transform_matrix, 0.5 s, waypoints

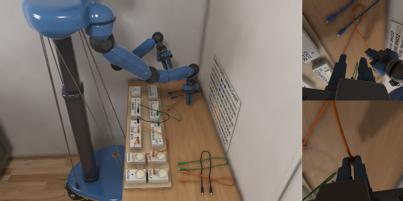R 592 -82 59, -13 -22 -97, 99 -1 -13, 10. L 507 108 210, 28 -38 -88, 73 -52 45, 25. Base. Camera 59 -1320 1059, 18 78 -60, 98 -22 1
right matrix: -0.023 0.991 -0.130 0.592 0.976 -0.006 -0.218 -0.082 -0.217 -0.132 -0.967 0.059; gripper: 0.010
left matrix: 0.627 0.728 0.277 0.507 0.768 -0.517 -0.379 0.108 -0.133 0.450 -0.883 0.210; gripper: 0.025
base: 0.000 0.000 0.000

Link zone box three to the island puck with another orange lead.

right matrix: -0.193 0.981 -0.019 0.633 0.977 0.194 0.085 -0.093 0.087 -0.002 -0.996 0.063; gripper: 0.000
left matrix: 0.718 0.682 -0.143 0.505 0.572 -0.694 -0.437 0.006 -0.397 0.232 -0.888 0.130
base: 0.000 -0.001 0.000
